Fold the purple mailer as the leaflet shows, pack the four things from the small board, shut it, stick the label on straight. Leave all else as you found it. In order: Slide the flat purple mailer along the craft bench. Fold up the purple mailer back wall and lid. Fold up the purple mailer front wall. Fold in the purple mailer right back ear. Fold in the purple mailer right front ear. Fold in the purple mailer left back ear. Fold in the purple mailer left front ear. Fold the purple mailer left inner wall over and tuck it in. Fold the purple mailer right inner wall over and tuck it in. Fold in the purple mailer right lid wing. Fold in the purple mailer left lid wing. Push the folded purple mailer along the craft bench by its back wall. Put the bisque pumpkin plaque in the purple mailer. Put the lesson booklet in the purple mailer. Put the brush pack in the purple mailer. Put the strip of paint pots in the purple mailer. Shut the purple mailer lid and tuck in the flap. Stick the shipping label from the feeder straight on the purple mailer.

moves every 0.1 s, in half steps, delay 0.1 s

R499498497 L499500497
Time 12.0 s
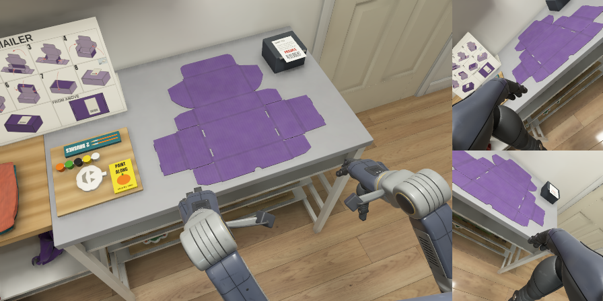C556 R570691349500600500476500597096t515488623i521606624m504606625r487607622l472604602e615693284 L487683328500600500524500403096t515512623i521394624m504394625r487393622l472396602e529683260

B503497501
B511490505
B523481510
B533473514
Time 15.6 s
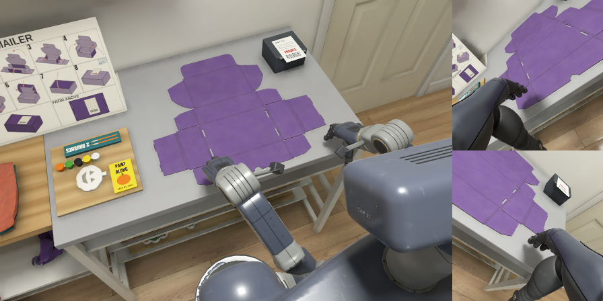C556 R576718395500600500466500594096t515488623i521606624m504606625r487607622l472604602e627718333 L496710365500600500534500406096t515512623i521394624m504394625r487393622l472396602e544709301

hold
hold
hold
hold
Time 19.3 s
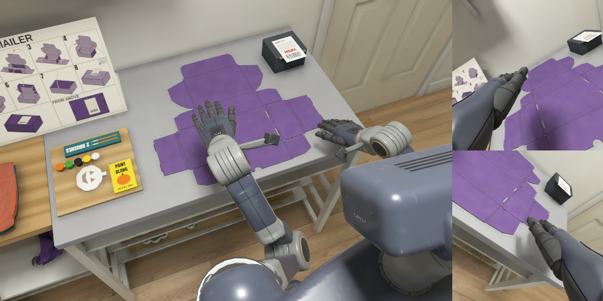C556 R576719395500600500466500594029t556604575i527643597m505653602r482645598l460623585e628721335 L495687386506595532533528410028t555396575i526360601m504347602r482355598l460377585e532710320

L493434534521506502500e434498537
L493438529518508503500e429496533
L495446524516508504500e423496526
L494456521513508505500e417498519
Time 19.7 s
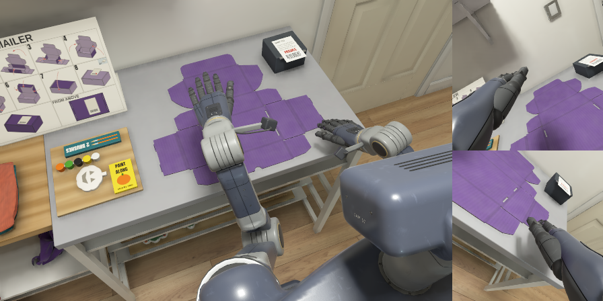C556 R575719395500600500466500594029t556604575i527643597m505653602r482645598l460623585e628721335 L494671395506588547528543414028t555396575i526360601m504347602r482355598l460377585e517709328

L495466519509506505500e415496514
L494478515504506506500e411494508
L491490512499508508500e409492501
L488500515496510509500e409488497
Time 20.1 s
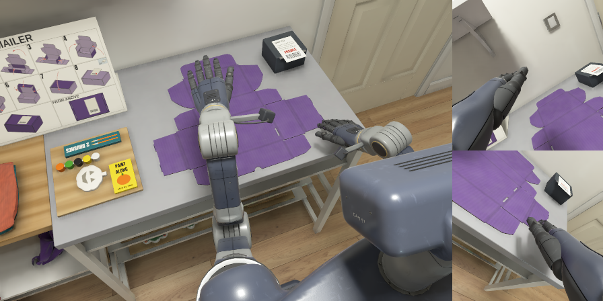C556 R575719395500600500466500594029t556604575i527643597m505653602r482645598l460623585e628721335 L493665400504586550521548415028t555396575i526360601m504347602r482355598l460377585e499708331

L486502518493514512500e408482494
L482508519492516514500e407476490
L475518516489514513500e409474480
L466530510485510511500e412474472
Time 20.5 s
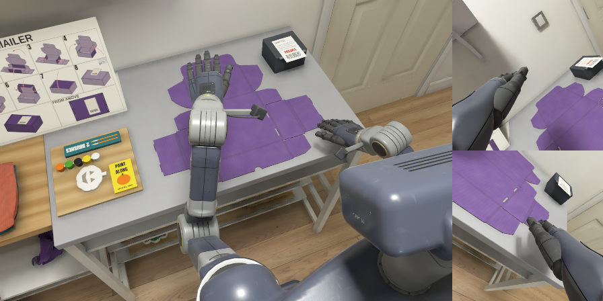C556 R575719395500600500466500594029t556604575i527643597m505653602r482645598l460623585e628721335 L490666403501589546509545411028t555396575i526360601m504347602r482355598l460377585e479703330

L458538503483508511500e414474467
L452548496480506507500e421476461
L447552492477504504500e429474457
L445554487478500502500e436474454
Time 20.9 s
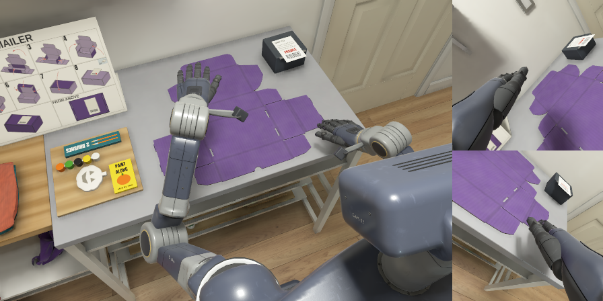C556 R575719395500600500466500594029t556604575i527643597m505653602r482645598l460623585e628721335 L479676404496595531500531405028t555396575i526360601m504347602r482355598l460377585e460698323

L443556480478498500500e442476451
L443556476479496498500e451478451
L446552473480494496500e458478454
L451548470481494495500e465480458
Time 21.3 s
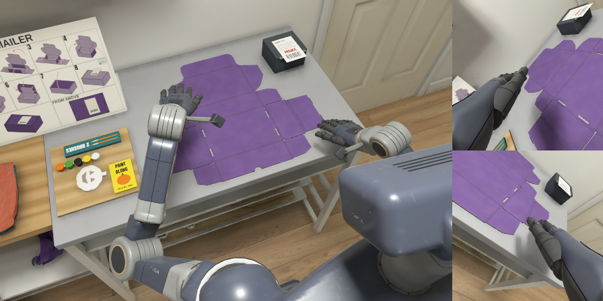C556 R575719395500600500466500594029t556604575i527643597m505653602r482645598l460623585e628721335 L467689399496599514502514401028t555396575i526360601m504347602r482355598l460377585e447693312

L455540472483494495500e470482462
L459536473486494497500e476484467
L466530476488494498500e481488471
L476522480491494496500e486490480
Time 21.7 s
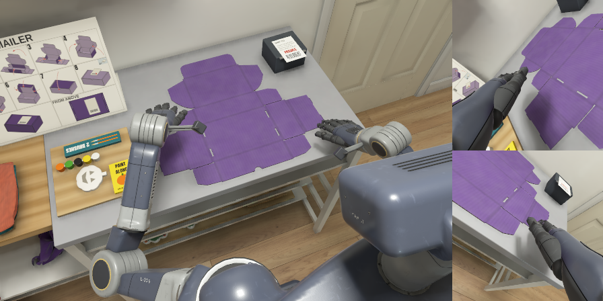C556 R575719395500600500466500594029t556604575i527643597m505653602r482645598l460623585e628721335 L458697394498600503506503400028t555396575i526360601m504347602r482355598l460377585e440689304

L484514485494496498500e491494486
L491506490496498499500e495496492
hold
L501498498
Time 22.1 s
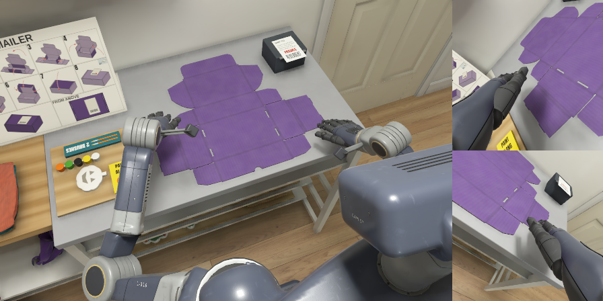C556 R575719395500600500466500594029t556604575i527643597m505653602r482645598l460623585e628721335 L454701390500600498509498400028t555396575i526360601m504347602r482355598l460377585e438687300

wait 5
L503498497
hold
L501498498
hold
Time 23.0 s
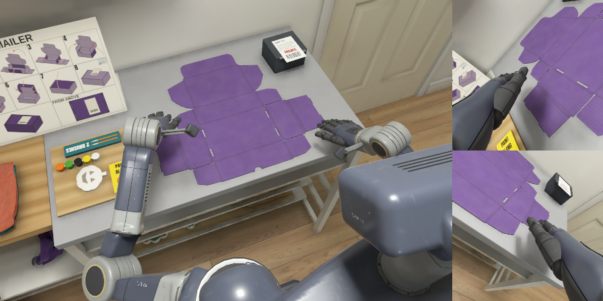C556 R575719395500600500466500594029t556604575i527643597m505653602r482645598l460623585e628721335 L454701390500600497509497400028t555396575i526360601m504347602r482355598l460377585e438687300

R500498506500498500500 L500502500
R491490539500492500500 L499518504
R481480576498484499500 L496536509
R475474598498480499500 L494546515
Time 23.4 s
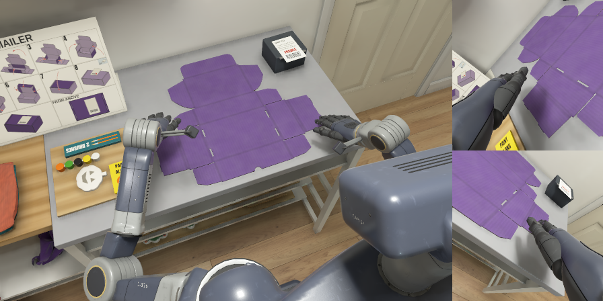C556 R574718399500600500463500593029t556604575i527643597m505653602r482645598l460622585e629719339 L454703391500600498509497400028t555396575i526360601m504347602r482355598l460377585e438688300

R474472599500482500500 L494548515502500501500
R475472598502482501500e499440579 L495546513
R476478594502480501500e494442571 L496544511
R477506587500484500500e485462550 L498544512
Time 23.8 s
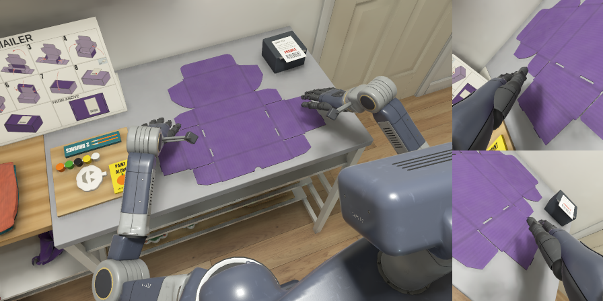C556 R568712423501600498448502586029t556604575i527643597m505653602r482645598l460623585e631706360 L452714395500600498509498400028t555396575i526360601m504347602r482355598l460377585e441693299

R478540579500488500500e478482530 L497546514
R483570560 L494546515
R489584539 L495542513
R494560515 L498524506
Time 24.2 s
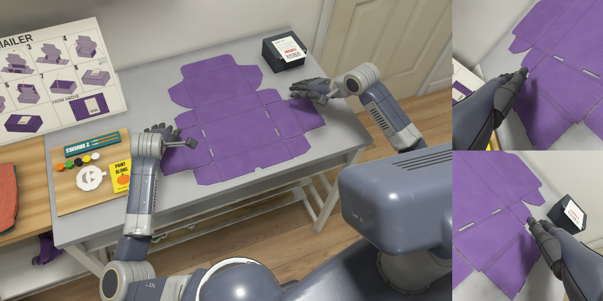C556 R563722439502600497442503581029t556604575i527643597m505653602r482645598l460623585e627701367 L451725398500600498509498400028t555396575i526360601m504347602r482355598l460377585e444697299

R499522502
hold
hold
hold
